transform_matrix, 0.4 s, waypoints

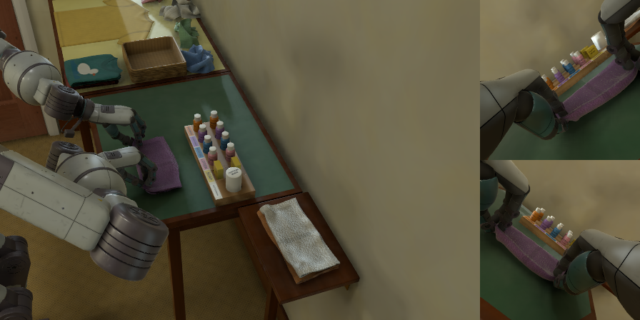R 503 -26 43, 38 0 -92, 91 14 38, 0, tips 21 52 153, 30 72 156, 6 72 153. L 521 158 37, 39 0 -92, -91 14 -38, 0, tips 23 -45 154, 30 -66 156, 6 -64 154. Base. Camera 379 -1128 1134, 26 68 -68, 94 -33 3
right matrix: -0.132 0.914 0.383 0.503 0.989 0.145 -0.005 -0.026 -0.060 0.378 -0.924 0.043; gripper: 0.000; thumb: 0.021 0.052 0.153; index: 0.030 0.072 0.156; middle: 0.006 0.072 0.153
left matrix: -0.130 -0.914 0.385 0.521 -0.990 0.140 -0.001 0.158 -0.053 -0.381 -0.923 0.037; gripper: 0.000; thumb: 0.023 -0.045 0.154; index: 0.030 -0.066 0.156; middle: 0.006 -0.064 0.154
base: 0.000 0.000 0.000

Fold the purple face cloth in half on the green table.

right matrix: -0.137 0.944 0.299 0.476 0.990 0.143 0.000 -0.026 -0.043 0.296 -0.954 0.032; thumb: 0.023 0.070 0.146; index: 0.029 0.055 0.150; middle: 0.006 0.071 0.152
left matrix: -0.133 -0.944 0.301 0.498 -0.990 0.139 -0.003 0.158 -0.039 -0.298 -0.954 0.029; thumb: 0.024 -0.065 0.146; index: 0.029 -0.052 0.149; middle: 0.006 -0.059 0.151
